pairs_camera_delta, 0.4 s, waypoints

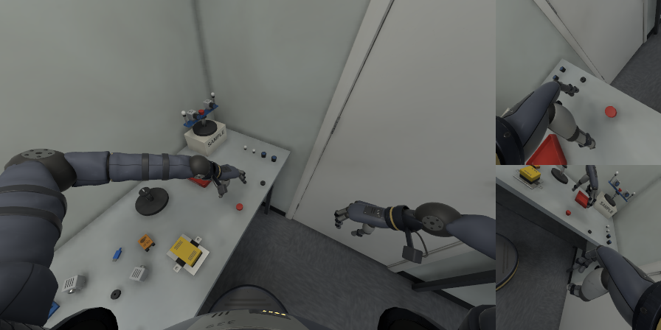R 329 210 547, 0 67 74, -77 -47 44, 30, tips 15 24 125, 24 70 125, 7 70 125, -10 40 66, -21 39 60. L -63 95 691, 0 67 74, -77 48 -43, 96, tips 15 12 123, 24 -106 124, 6 -106 125, -10 -40 66, -21 -39 59. Base. Head 0 48. Camera 690, 0 -67 -74

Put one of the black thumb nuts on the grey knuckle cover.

R: position x=+0 y=+0 z=+0 grip=+1 thumb thumb_x=+0 thumb_y=+0 thumb_z=+0 index index_x=+0 index_y=-1 index_z=+0 middle middle_x=+0 middle_y=+0 middle_z=+0 ring ring_x=+0 ring_y=+0 ring_z=+0 little little_x=+0 little_y=+1 little_z=-1 | L: position x=+10 y=-5 z=+5 grip=-5 thumb thumb_x=+0 thumb_y=-11 thumb_z=+2 index index_x=+0 index_y=+5 index_z=+1 middle middle_x=+0 middle_y=+5 middle_z=+0 ring ring_x=+0 ring_y=+0 ring_z=+0 little little_x=-1 little_y=+0 little_z=-1 | base forward=+0 left=+0 turn_left=+0.0
